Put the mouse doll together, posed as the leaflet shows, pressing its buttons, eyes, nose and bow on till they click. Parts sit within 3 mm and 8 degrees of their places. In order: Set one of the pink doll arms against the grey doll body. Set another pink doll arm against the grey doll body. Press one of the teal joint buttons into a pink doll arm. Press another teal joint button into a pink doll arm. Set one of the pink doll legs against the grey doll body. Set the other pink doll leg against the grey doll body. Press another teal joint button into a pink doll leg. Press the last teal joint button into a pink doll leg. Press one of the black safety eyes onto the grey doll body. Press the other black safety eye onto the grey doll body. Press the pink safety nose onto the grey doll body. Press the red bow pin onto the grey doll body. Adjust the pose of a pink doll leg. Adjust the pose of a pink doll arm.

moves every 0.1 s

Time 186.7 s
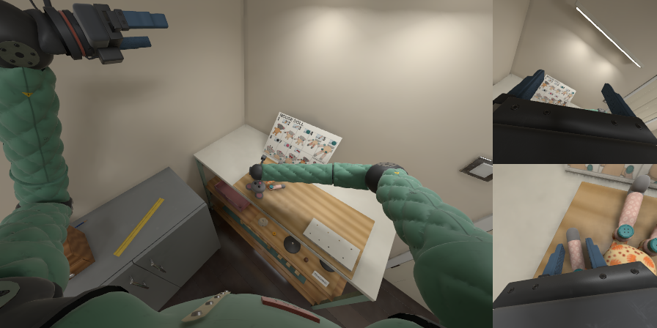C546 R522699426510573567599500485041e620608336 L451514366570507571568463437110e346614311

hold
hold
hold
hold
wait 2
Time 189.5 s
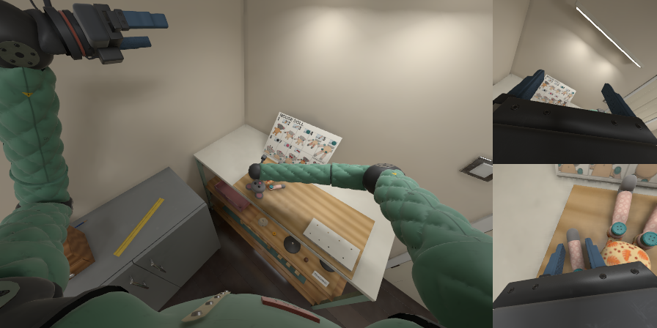C546 R523698425517573566597500476039e619609336 L451514366570507571568463437110e347614311

R501478498
R501468494501500500500
R501461488502500500531
R502457479502500500500e513482501
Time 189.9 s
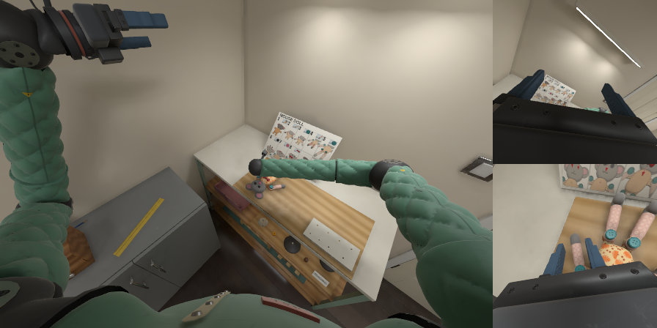C546 R523687424517572567597500476039e623604336 L451514366570507571568463437110e347614311

R503457470503500499500
R504461462503500499500
R504469454503500499500
R504476450
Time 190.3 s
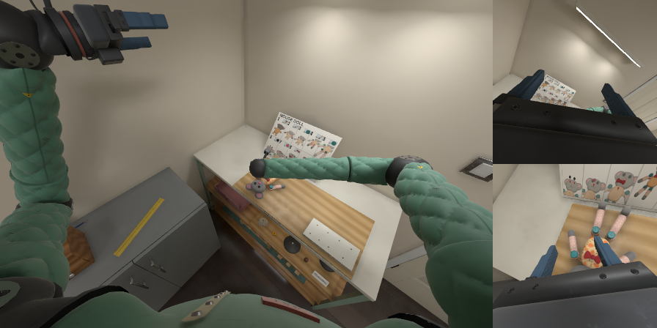C546 R524670409517569570597500476070e631599334 L451514366570507571568463437110e346614311

R504484447502500499500
R505491446503500499500
R504495445503501499500e508507491
R504499449502501499500e505508493
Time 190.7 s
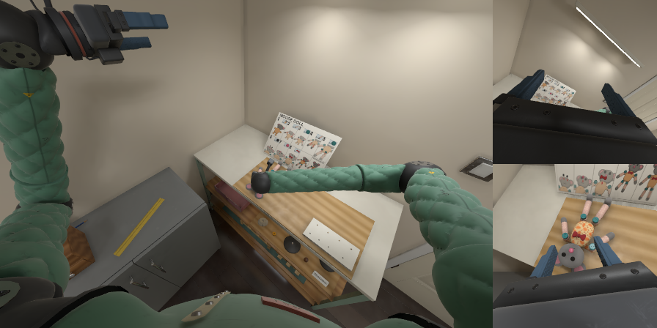C546 R525665386518566573597501476070e637600329 L451514366570507571568463437110e346614311

R503502456502500499500
R502503469
R502502479
R502501490
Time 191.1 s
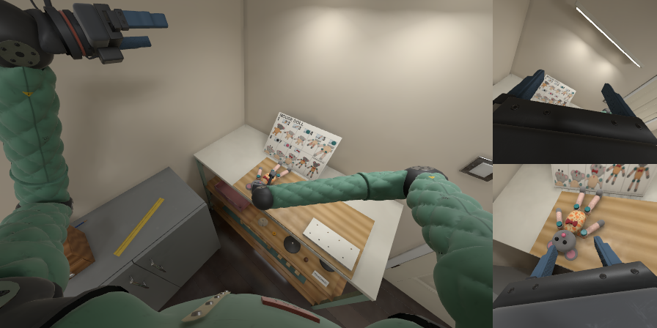C546 R526665373518565574597500476070e639603327 L451514366570507571568463437110e346614311

R501500496
hold
R501499499501500500500
R501499499
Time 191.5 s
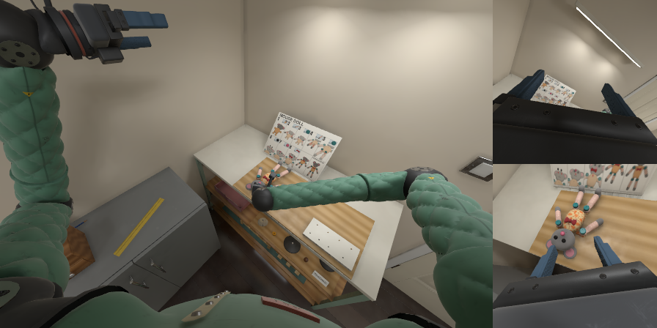C546 R526666372518564574597500476070e639603326 L451514366570507571568463437110e346614311

hold
hold
hold
hold
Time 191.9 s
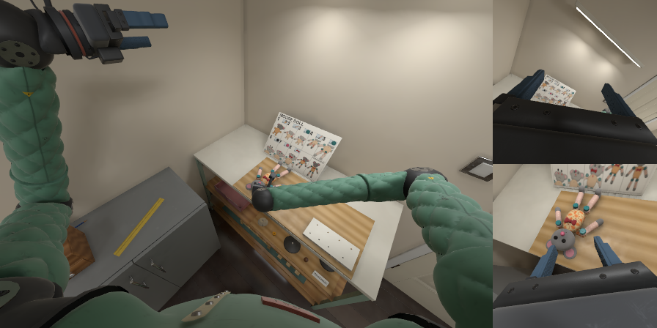C546 R526666372518564575597500476070e639604326 L451514366570507571568463437110e346614311

hold
hold
hold
hold
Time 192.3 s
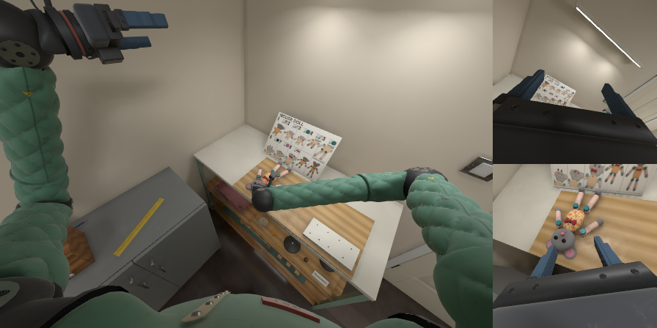C546 R526666372518564575597500476070e639604326 L451514366570507571568463437110e346614311

done
